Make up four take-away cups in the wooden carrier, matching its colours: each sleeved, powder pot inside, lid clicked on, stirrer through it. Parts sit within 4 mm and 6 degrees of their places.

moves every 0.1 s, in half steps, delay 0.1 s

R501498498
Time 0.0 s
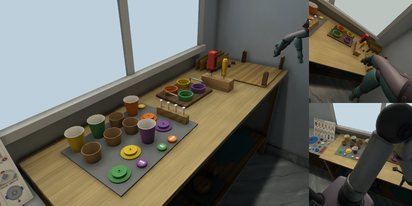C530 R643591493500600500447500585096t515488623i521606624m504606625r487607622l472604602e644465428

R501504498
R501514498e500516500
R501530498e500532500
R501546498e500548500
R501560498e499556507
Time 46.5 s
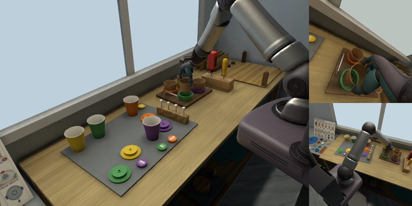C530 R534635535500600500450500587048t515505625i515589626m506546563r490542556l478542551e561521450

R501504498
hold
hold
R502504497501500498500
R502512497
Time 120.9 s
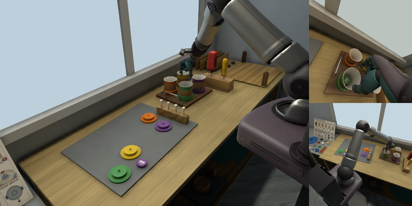C530 R534625536500600500450500587040t515509625i514585626m507544574r490540565l479539560e551521442

R468472424500486500500
R457478397500480500500e515444446
R449484378500478500500
R445488372500476500500
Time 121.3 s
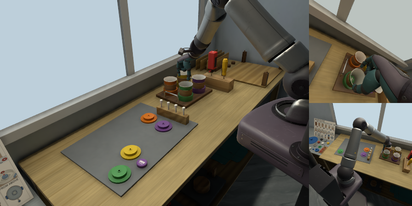C530 R529621525500600500444500583040t515509625i514585626m507544574r490540566l479539560e552514435

R447492371500476500500
R445494372497476500500
R447496371497476500500
R447496371498476499500
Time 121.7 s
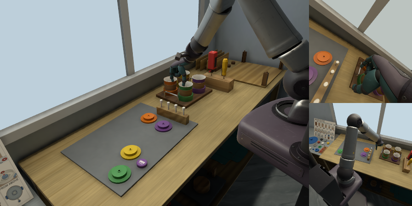C530 R519619504500600500433500575040t515509625i514585626m507544574r490540566l479539560e556505425

R445498370500476500500
R445498370500476500500
R447500371499476502500
R447500371500474500500
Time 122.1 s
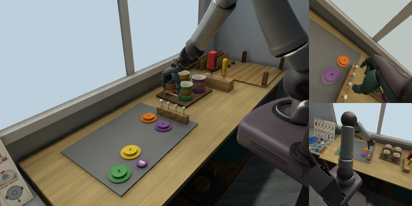C530 R509619481500600500423500564040t515509625i514585626m507544574r490540566l479539560e559500416

R447500371500474500500
R447502371500476500500
R447504371499476502500
R447510371499476502500
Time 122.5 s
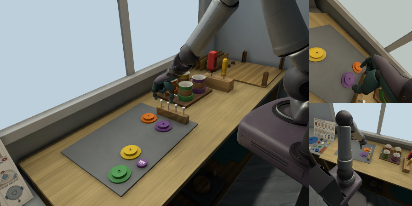C530 R499619459500600500415500552040t515509625i514585626m507544574r490540566l479539560e560497408

R447516374500476500500
R447524374500476500500
R449534375500476500500
R450544379500478500500e443536414
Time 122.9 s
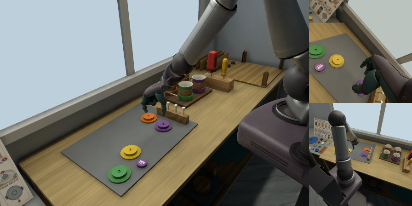C530 R490622437500600500408500540040t515509625i514585626m507544574r490540566l479539560e556498398

R453560389500480500500e434552407
R457576397499482502500e426568403
R465594416499484502500e420586408
R474606436499488502500e419600415
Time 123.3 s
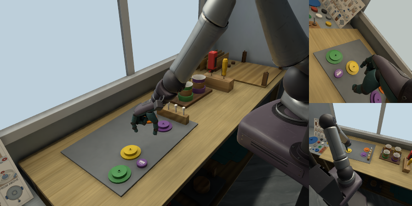C530 R481631418500600500404500528040t515509625i514585626m507544574r490540566l479539560e545506383

R485600460502492501500
R493584479
R499552492
hold
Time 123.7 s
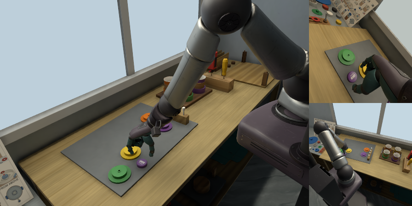C530 R477649409500600500402500522040t515509625i514585626m507544574r490540566l479539560e533521371

hold
hold
hold
R502514501t500504500i501497500
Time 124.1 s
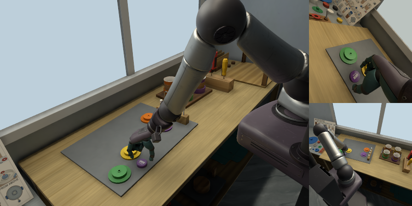C530 R477652409500600500402500522040t515509625i514585626m507544574r490540566l479539560e531525369

R500528500
R500536500t500504500i500497500
R501530498t500503500i500496500
R503518500t500503500i500496500
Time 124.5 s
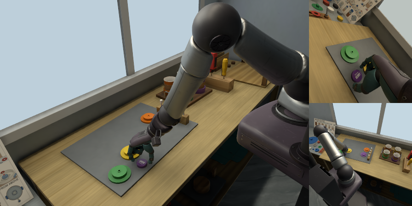C530 R477656409500600500402500522035t515513625i515582626m507544574r490540566l479539560e529528368

Rt500503500i500495500
Rt500504500i500495500
Rt500504500i500494500
Rt500504500i500494500
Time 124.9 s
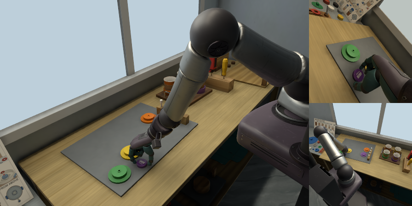C530 R477658409500600500402500522028t515517625i515576626m507544574r490540566l479539560e528531368

Rt500504500i500493500
Rt500501499i500497499
R503494500t501506499i501494498m500500499r500500499l500500499
R502474501t501510499i501491498m500500497r500500497l500500497
R505446504t501510499l501500497e525450520
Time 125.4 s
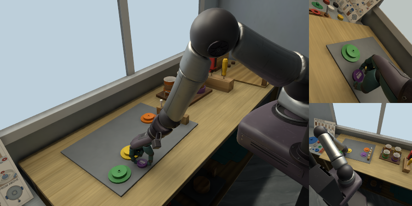C530 R477658409500600500402500522025t515518624i515572625m507544574r490540566l479539560e528531368

R510414516497502500500m500500497r500500497e545418536
R519392531498506499500m500500497r500500497l501501498
R530388552500510500500t500508498m500500497l500500498
R540396572500514500500m500500497r500500497l500500498
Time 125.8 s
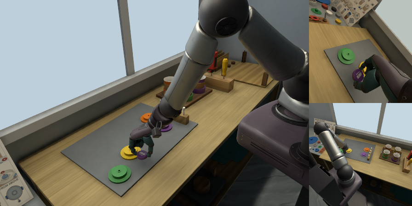C530 R478646411500600499403500523023t515519625i515572625m507544570r490540562l479540556e535519373

R549414590500516500500i501491498m500500497r500500497l500500498
R554430602500520500500
R561448610500522500500m500500497r500501498l500501498e550454573
R563460614500522500500e541468568
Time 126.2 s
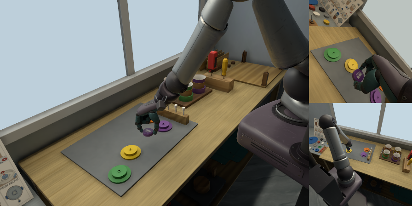C530 R485630425500600500405500532023t515519624i515571625m507544567r490540559l479540554e547505386

R566470616498522499500t500509499m500500497r500501498l500501498e531478563
R566478619500522500500e526486561
R566484619500524500500e520492559
R566490619500524500500m500501499r499502499l500501499e512500558
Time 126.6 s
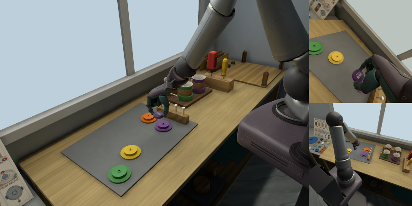C530 R496624445500600499410500544024t515519624i515571625m507544564r491541557l478541552e553500398

R565494621501524498500e506504556
R567498622501524498500e504510557
R567498622501524498500e501514557
R568498620500524500500e501516557
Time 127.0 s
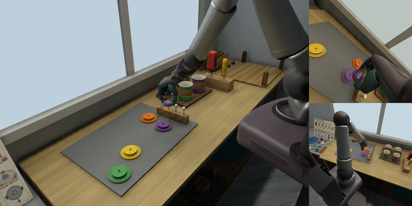C530 R507623466500600500418500557024t515519624i515571625m507545563r490543556l478542551e555500408

R568498620502524501500e498518557
R568500620502524501500e497522559
R566500619500524500500e497526559
R568500620500522500500e496530560
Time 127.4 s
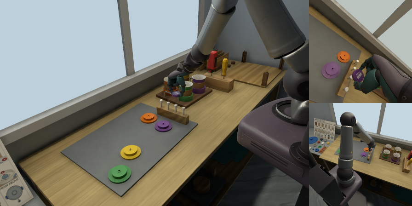C530 R518624487500600500426500568024t515519624i515571625m507545563r490543556l478542551e555503417

R566498619500522500500
R568498620502524501500
R567498622502524501500
R567500622500524500500
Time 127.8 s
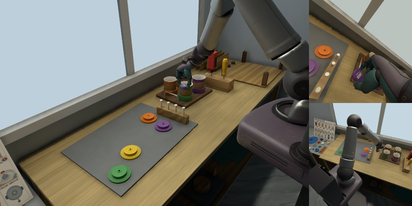C530 R529624507500600499436501577024t515519624i515571625m507545563r490543556l478542551e554508428

R567502622501524498500
R566502619501524498500
R566504619502524501500
R566506619502524501500
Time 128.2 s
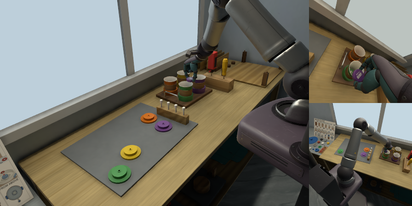C530 R540624529500600499448501585024t515519624i515571625m507545563r490543556l478542551e553517439

R565510618502522501500
R561514613501522498500
R552522592501518498500
R537526565502514501500
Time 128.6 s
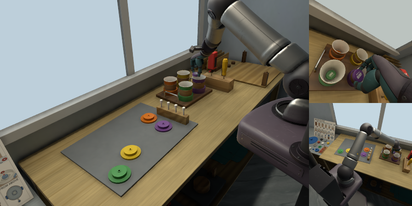C530 R551626549500600499460501592024t515519624i515571625m507545563r490543556l478542551e553529451

R523520536
hold
hold
hold
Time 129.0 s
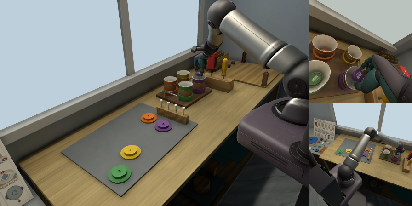C530 R556630558500600499466501594024t515519624i515571625m507545563r490543556l478542551e555536457

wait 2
R501506498
R501512498
R503516500
R503516500
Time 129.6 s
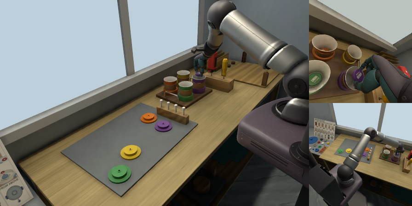C530 R556631558500600500466500594024t515519624i515571625m507545563r490543556l478542551e555536457

hold
hold
hold
R501498498
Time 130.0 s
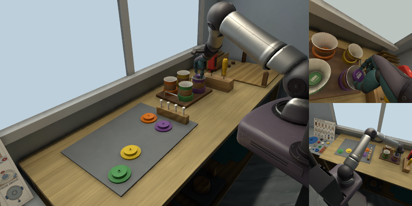C530 R556633558500600500466500594024t515519624i515571625m507545563r490543556l478542551e555538458

hold
Rt501507499i501494499
Rt500502500i500498500
R501496498t500499500i500501500
Rt500497500i500503500
Rt500495500i500505500
R501492498t500489500i500513500m500499505r500500503l500498504
R501482498t500493500i500510500m500498507r500499504l500499503
